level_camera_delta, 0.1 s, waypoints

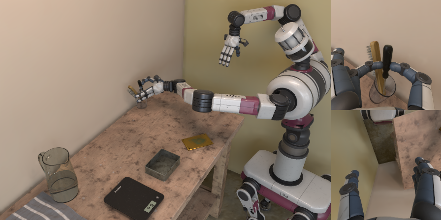R 375 841 1698, 0 100 0, -67 0 -74, 126, tips 0 -75 145, 23 74 147, 0 74 147, -23 74 147. L -150 977 1620, -97 12 21, 16 -34 93, 12, tips 0 18 129, 23 -94 136, 0 -13 131, -23 -94 137. Camera 1144, 0 58 82, 100 0 0

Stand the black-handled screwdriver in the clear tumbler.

R500499500 L500544500500500501488t500497498i500500500m500504498r500496497
